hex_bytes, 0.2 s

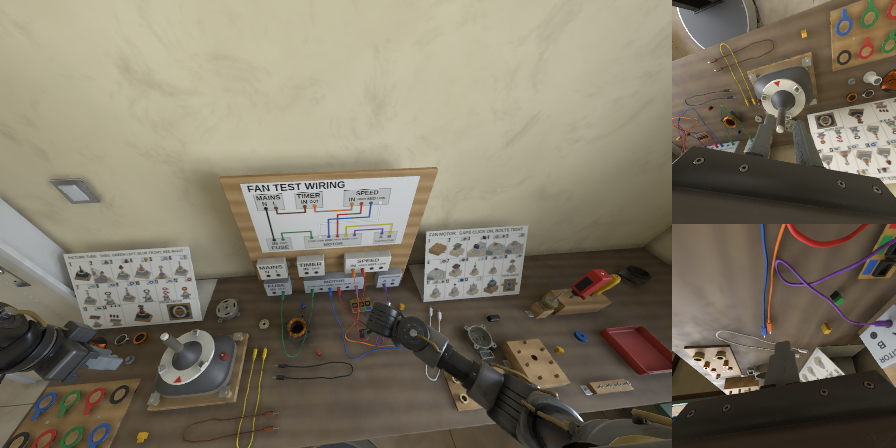R 216 759 320, 45 86 23, -41 -3 91, 0. L -468 512 158, 9 98 18, -91 1 41, 28. Base. Camera 864, 0 67 75, 100 0 0

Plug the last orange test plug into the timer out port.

7B874E92090A77C967FFF800800800800800800BF8800800800
